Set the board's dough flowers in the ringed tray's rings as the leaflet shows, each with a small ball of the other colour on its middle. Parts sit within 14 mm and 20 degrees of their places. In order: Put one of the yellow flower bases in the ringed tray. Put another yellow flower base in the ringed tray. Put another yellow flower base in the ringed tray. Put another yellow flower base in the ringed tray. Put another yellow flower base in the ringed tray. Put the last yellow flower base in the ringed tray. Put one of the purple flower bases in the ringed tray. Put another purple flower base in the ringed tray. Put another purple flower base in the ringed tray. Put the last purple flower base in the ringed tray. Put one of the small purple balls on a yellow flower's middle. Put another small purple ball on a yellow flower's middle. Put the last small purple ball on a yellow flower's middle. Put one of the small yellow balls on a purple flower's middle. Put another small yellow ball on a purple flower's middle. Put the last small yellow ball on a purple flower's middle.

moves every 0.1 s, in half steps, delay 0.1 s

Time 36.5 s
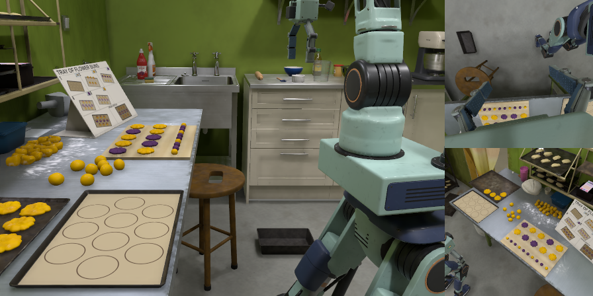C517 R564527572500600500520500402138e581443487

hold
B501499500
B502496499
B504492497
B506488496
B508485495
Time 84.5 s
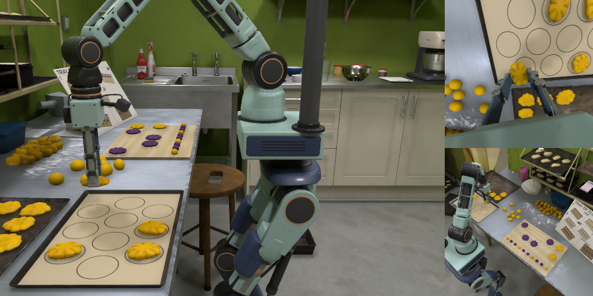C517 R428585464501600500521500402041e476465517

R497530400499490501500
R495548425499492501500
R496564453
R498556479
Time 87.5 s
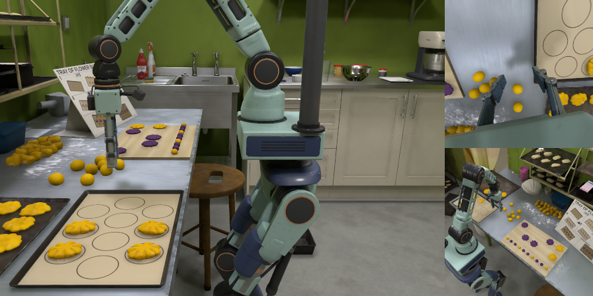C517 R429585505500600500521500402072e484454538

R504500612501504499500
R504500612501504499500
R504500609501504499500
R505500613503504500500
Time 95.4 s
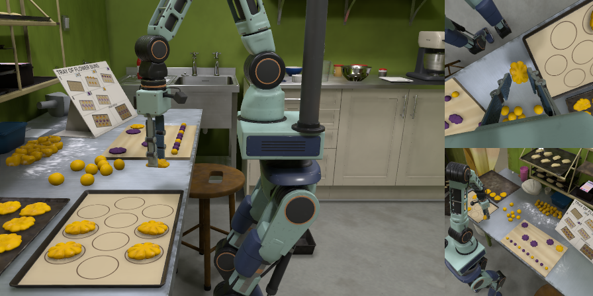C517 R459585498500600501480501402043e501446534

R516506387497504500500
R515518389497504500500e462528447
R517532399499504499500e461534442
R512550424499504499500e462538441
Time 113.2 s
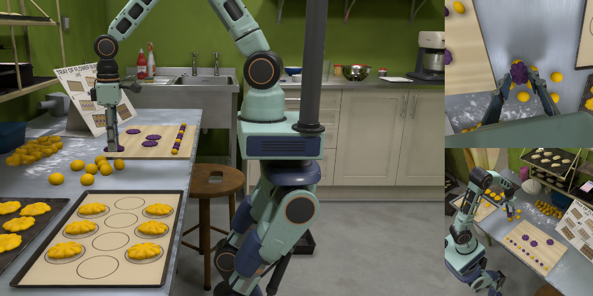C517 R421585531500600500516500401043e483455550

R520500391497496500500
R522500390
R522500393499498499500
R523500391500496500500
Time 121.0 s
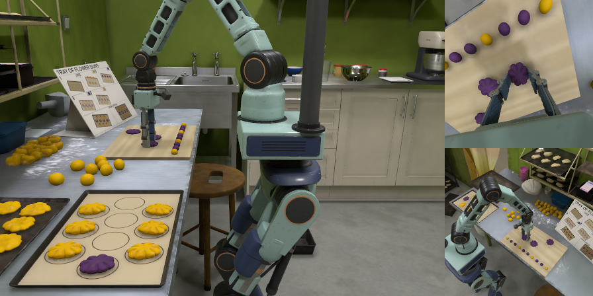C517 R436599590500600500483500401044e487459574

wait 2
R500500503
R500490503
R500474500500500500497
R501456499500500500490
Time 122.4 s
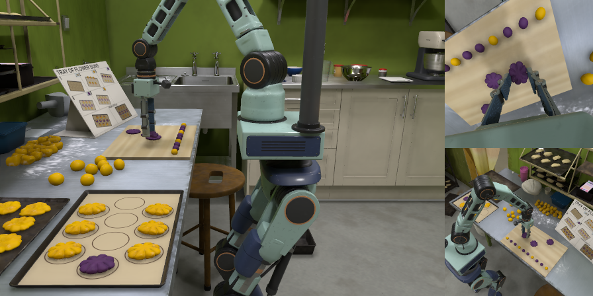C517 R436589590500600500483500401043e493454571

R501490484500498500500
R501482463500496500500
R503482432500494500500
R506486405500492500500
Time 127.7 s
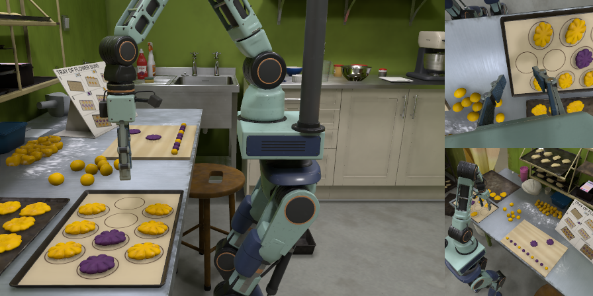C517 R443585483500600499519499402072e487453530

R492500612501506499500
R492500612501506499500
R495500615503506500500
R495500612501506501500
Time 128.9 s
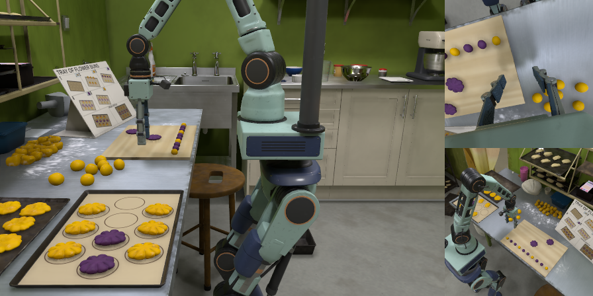C517 R439585557500600499504499400072e497449558

R495500612503506500500
R494500614503508500500
R495502615501508501500
R495504612501506501500
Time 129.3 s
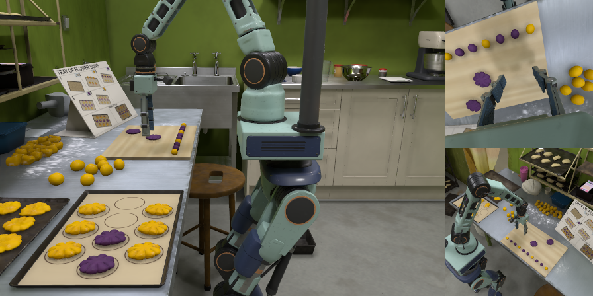C517 R438585582500600500499500400072e497451567

R495508609501506499500
R493514602501506499500
R495522577501504501500
R499526545
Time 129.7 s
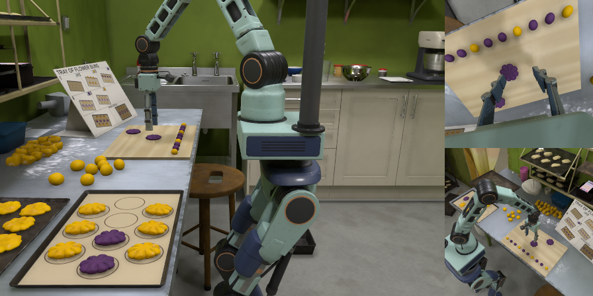C517 R436587606501600499495499400072e494457578

R501516517501502501500
hold
hold
hold
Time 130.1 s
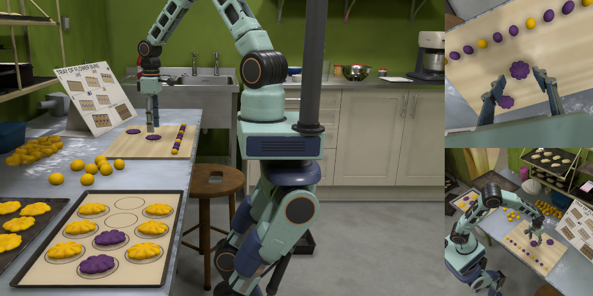C517 R436590612500600499493499400072e493460582

hold
R496518496
R494536492
R495540493
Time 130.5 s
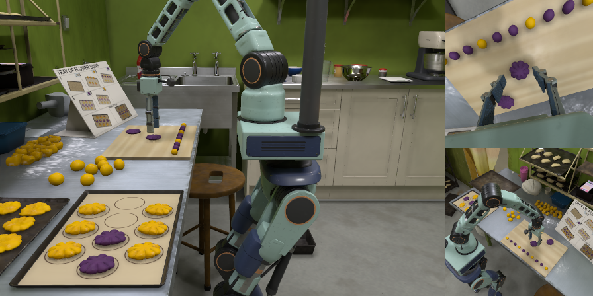C517 R436591612500600500493500400072e492460582

R500532497500498500471
R500520500
R500510500
hold
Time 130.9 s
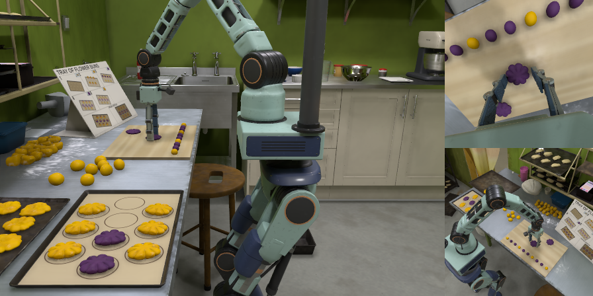C517 R436598611500600499494499400059e489463584

hold
hold
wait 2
R500500500
R500488500
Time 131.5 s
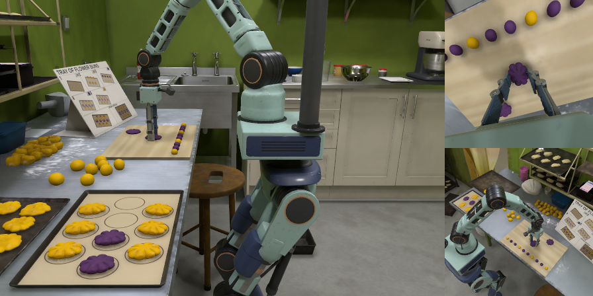C517 R436599611500600500494500400043e488463584

R500474500
R500456500e522480490
R500448500e525476488
R500466500e515484489
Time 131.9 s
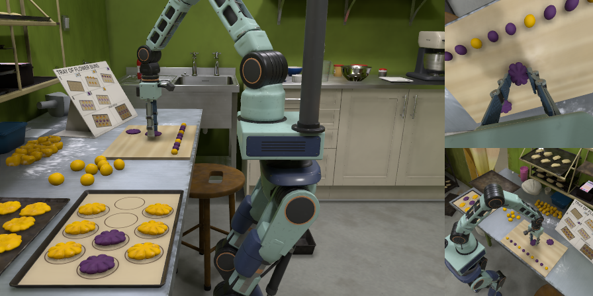C517 R436593611500600500494500400043e491461583

R500488500e506496497
hold
hold
R501490484
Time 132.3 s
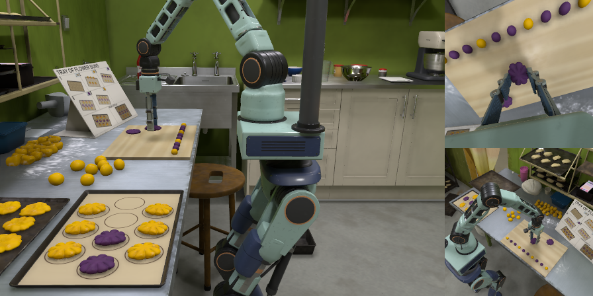C517 R436589611500600499494499400043e493459582

R500482465500502500500
R503480432
R507486406501504499500
R506492392501504499500
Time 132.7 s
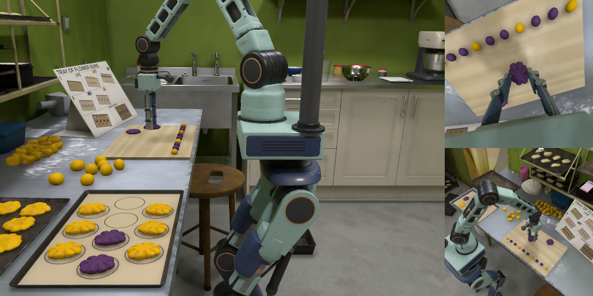C517 R436586603500600500493500400043e495456577

R506496392500504500500
R506498395497504500500
R506500392497504500500
R505500391499504499500
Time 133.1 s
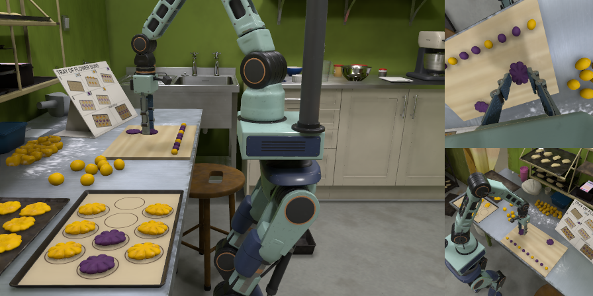C517 R438585580500600500490500401043e496451565

R505500391
R505500391500502500500
R508500393499504501500
R508500391497504500500
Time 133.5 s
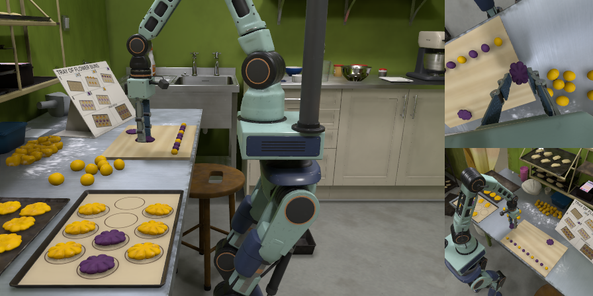C517 R439585556500600501487501401043e497448555

R506500389499504499500
R505500391499504499500e492502471
R506500389497504500500e489504471
R508500391
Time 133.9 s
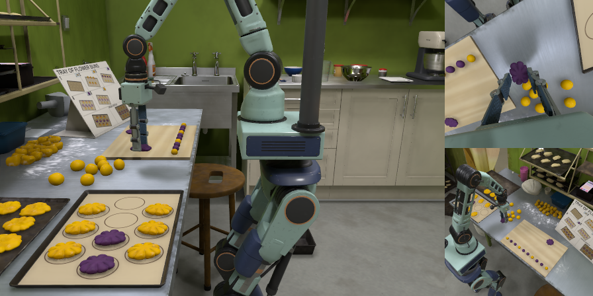C517 R441585532500600501484501401043e496448547

R506500392499504499500
R506500389499504499500
R505500391499504501500
R506500392499504501500
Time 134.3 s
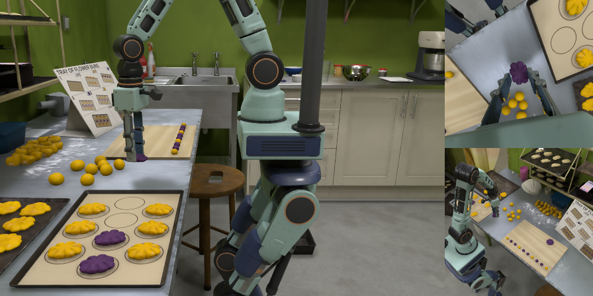C517 R442585508501600501481501402043e493449538

R506500392
R506500392497502500500
R506500392497504500500
R506504392499504499500
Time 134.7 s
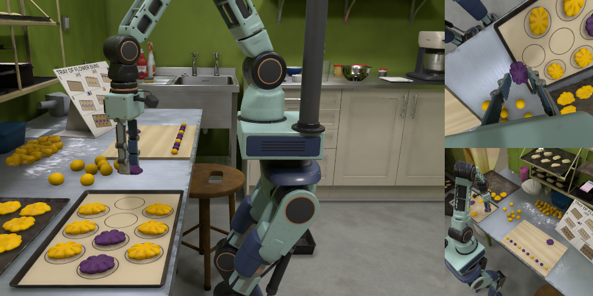C517 R444585485500600501479501402043e489453527

R506508392499504499500
R505520396499504501500e475536445
R505534402
R505552429497502500500
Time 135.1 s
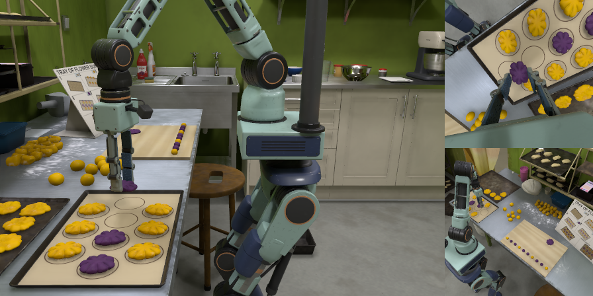C517 R445587462500600501476501403043e484459515

R502562459
R501550484
R500532497499500501500
R499518501
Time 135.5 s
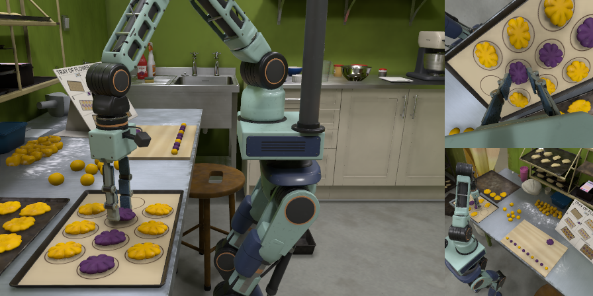C517 R446598451501600500475501403043e479468506

R499508501499500501521
hold
R500500500500500500500
hold
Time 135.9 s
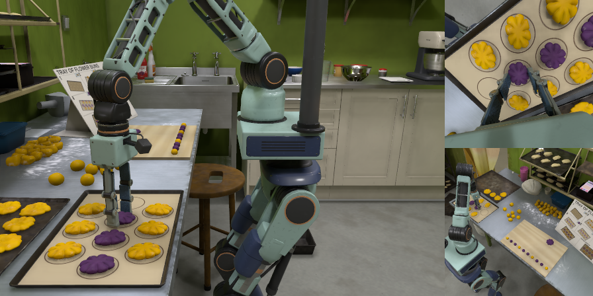C517 R446601451500600500475500403051e478469505

hold
hold
hold
hold
R501480501
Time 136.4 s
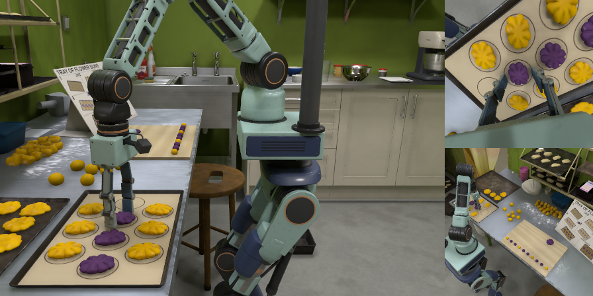C517 R446601451500600500475500403064e478469505

R500456506
R494436530
R490432559500500500508
R484450586500502500500
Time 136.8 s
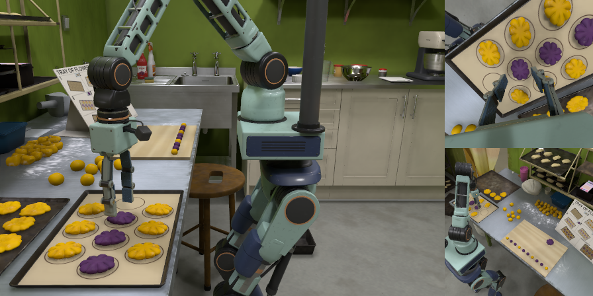C517 R445593454500600500475500403064e481464509

R481472601
R480488609501502499500
R478496613
R480500611501502499500
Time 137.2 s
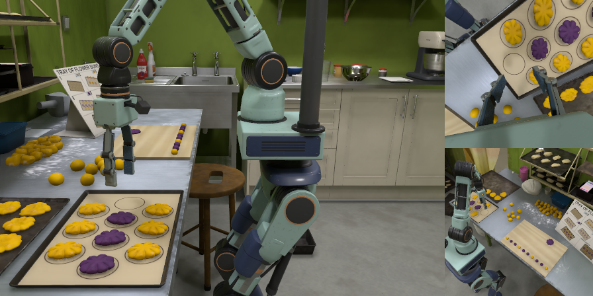C517 R441585475499600499473499404072e486455523

R478500613e504486555
R478500613e505488554
R480500611503502500500e508492548
R480500611503504500500e509494543
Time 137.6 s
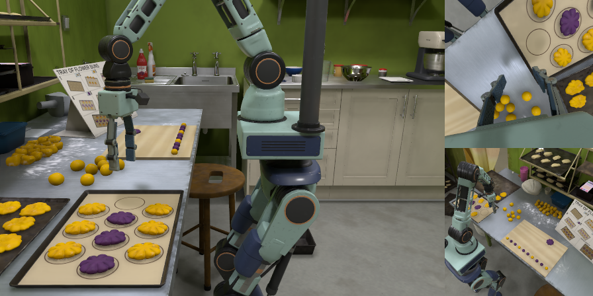C517 R437585499500600499473499404072e488452534

R480500611
R478500613
R480500611500502500500
R480500611
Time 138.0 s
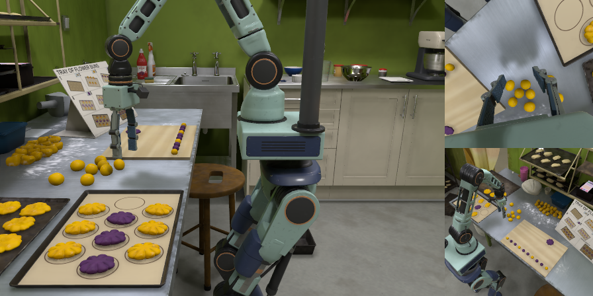C517 R432585523500600500471500404072e489451544

R478500613501502501500
R480500611503502500500
R480500614
R478500610500502500500
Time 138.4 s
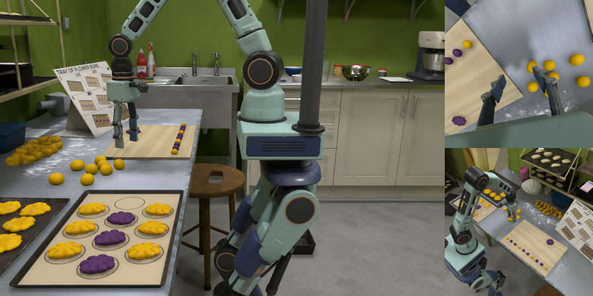C517 R427585548500600500470500405072e489452554

R480500611500504500500
R481500613
R480500611503502500500e492518550
R478500613
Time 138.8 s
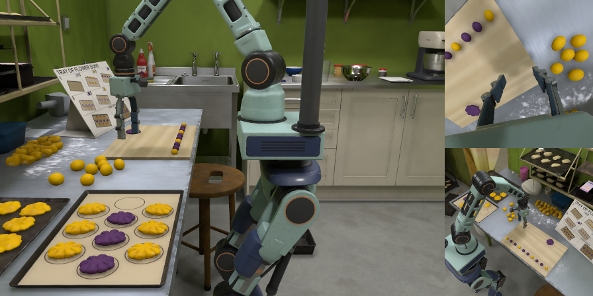C517 R423585572500600499468499405072e487455564

R480500609501502501500
R481500610
R478500613501502501500
R478502613
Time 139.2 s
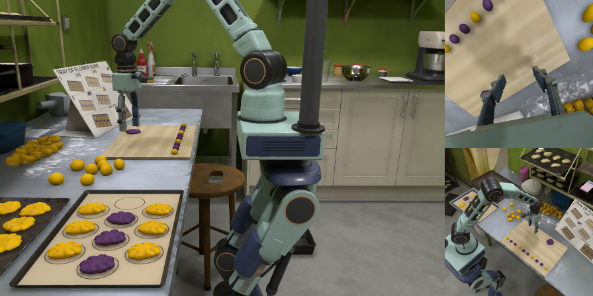C517 R418585596500600500467500406072e485461575

R481504610501502501500
R481508610
R481514601501502501500
R486522571
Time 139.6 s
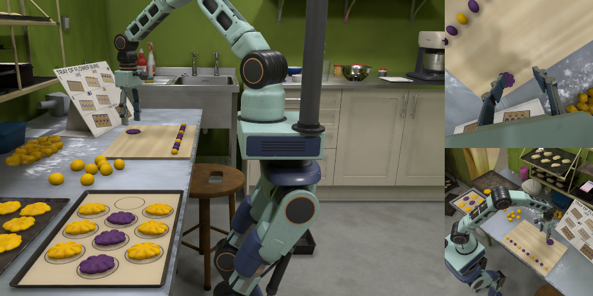C517 R414586621500600499466499406072e481471586

R493524543503502500500
R497516519
R497506506
hold
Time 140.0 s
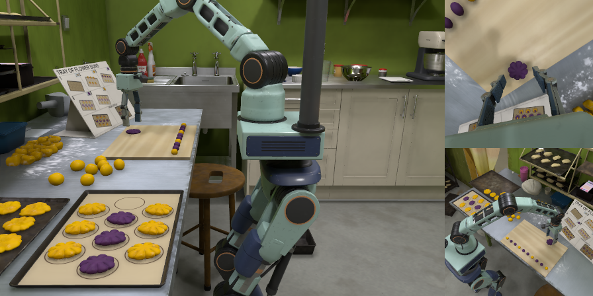C517 R412590632501600500465500406072e478478592

hold
R499518501
R499536504
R500540503
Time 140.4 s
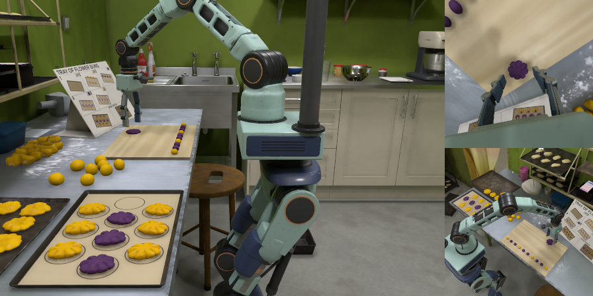C517 R411591632500600501465501406072e477479592

R500532503500500500471
R500520500
R500510500
hold
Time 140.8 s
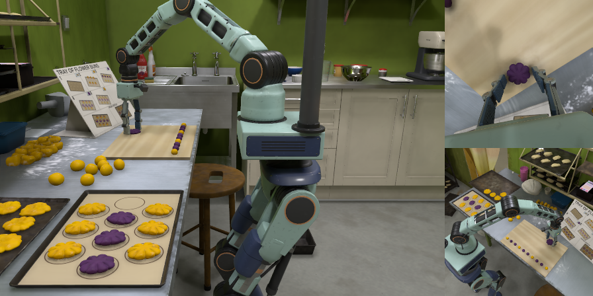C517 R411598633500600500465500406064e475482594

hold
R501500501500500500497
hold
R500500500
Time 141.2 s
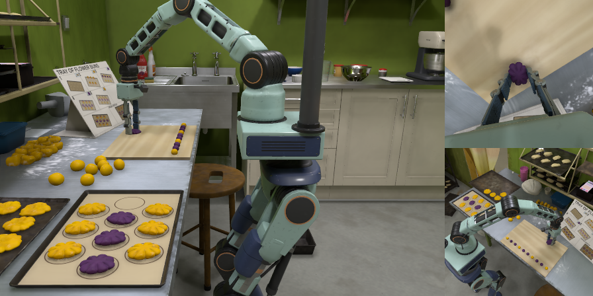C517 R411599633500600500465500406041e475482594

R500498500
R500486500
R500472500
R499456499
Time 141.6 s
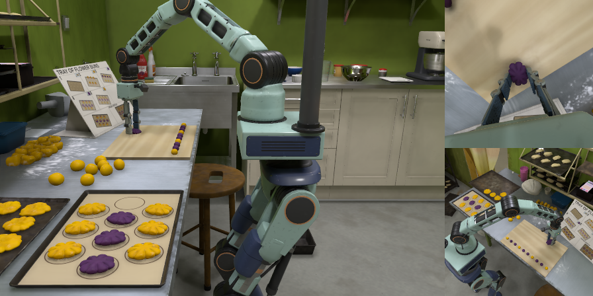C517 R412598633500600500465500406041e476482594

R499450499
R500466500
hold
hold
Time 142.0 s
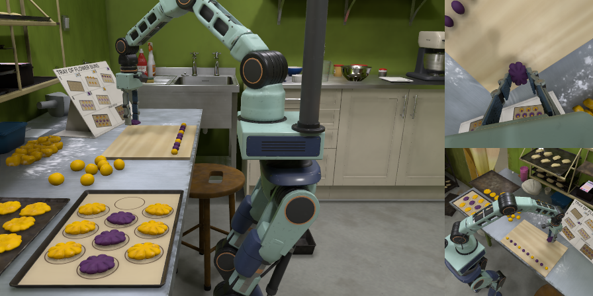C517 R411589633500600500465500406041e478478592

hold
R504490484e510488498
R507480463
R514478434500498500500
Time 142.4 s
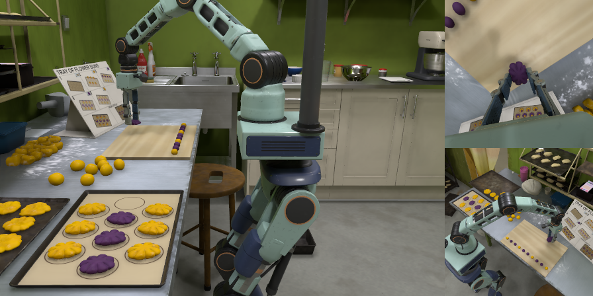C517 R412588631500600500465500406041e479477592

R518486406
R522492393500498500500
R522496393
R523500391499498499500
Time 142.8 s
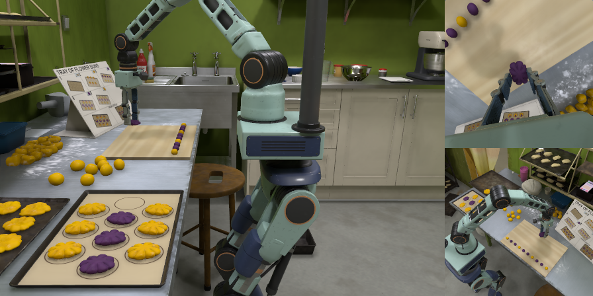C517 R415585613500600501466501406041e483466583

R522500393
R522500390499498499500
R522500393499496499500
R522500396
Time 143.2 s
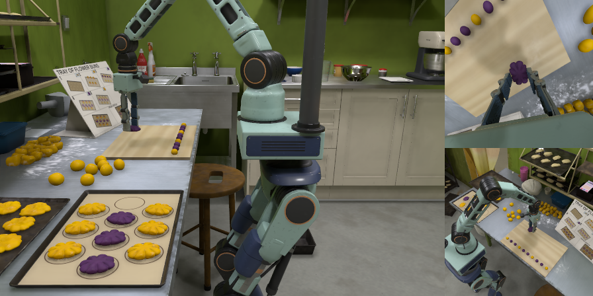C517 R421585589500600501467501406041e486458571

R522500393
R522500393497498500500
R522500393
R523500391499498499500
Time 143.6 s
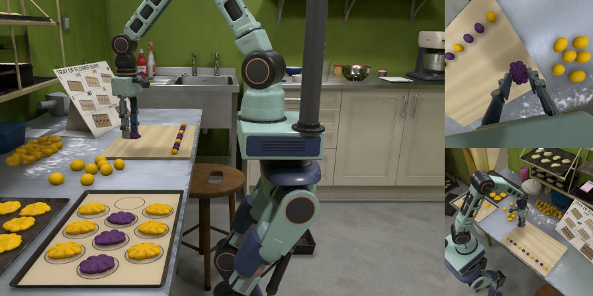C517 R426585566500600500469500405041e489453560

R522500393e508490464
R522500393500498500500e507492466
R523500391500496500500
R522498390
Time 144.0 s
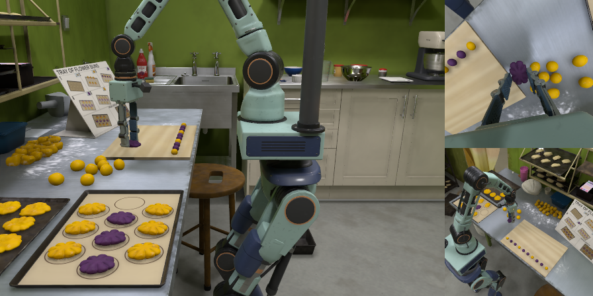C517 R431585543500600501470501405041e491451551

R522500390499498499500
R522500393497498500500
R522500396497498500500
R522500393499498499500
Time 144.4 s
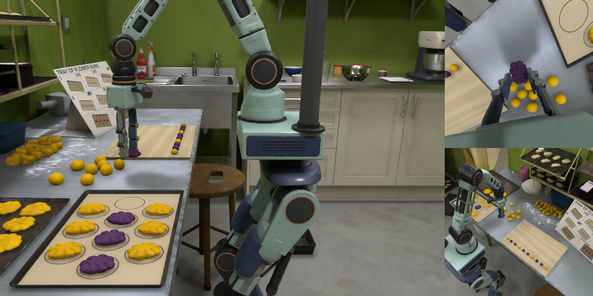C517 R436585519500600501472501404041e491450542

R523502391499498499500
R523504391
R522508393497498500500
R521520394497496500500
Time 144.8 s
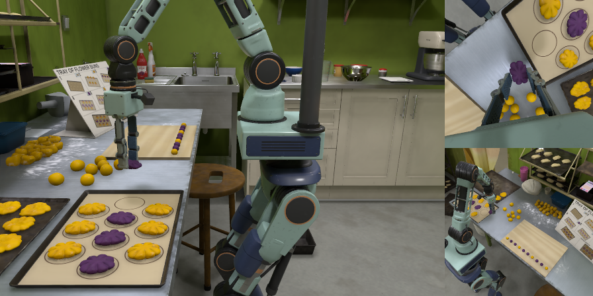C517 R441585496500600501473501404041e489452532

R520534401
R517550428500498500500
R509562460
R502552483
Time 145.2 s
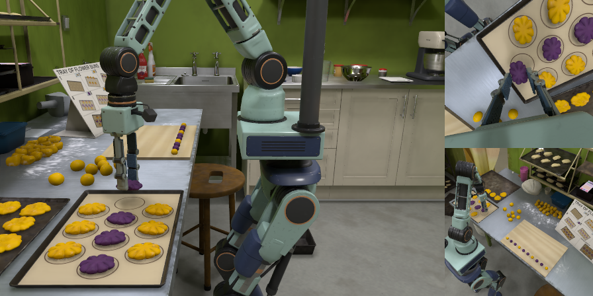C517 R445592476500600501475501403041e484458520

R501534496
R499518501
R500508503499500501523
hold
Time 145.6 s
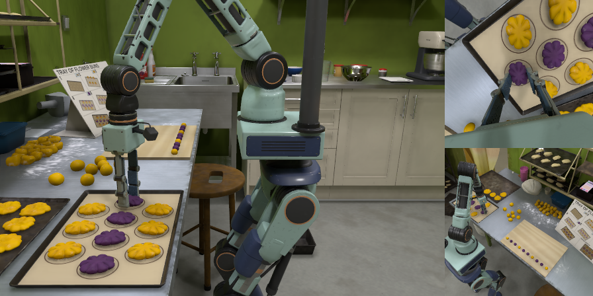C517 R445601474500600500475501403041e480462516

R500502500
hold
hold
hold
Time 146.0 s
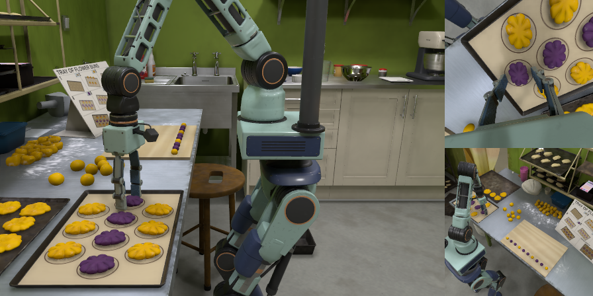C517 R445601474500600500475500403064e480462516

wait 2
R500480500e503492514
R502460504
R504440525500504500500
R508432548500510500473
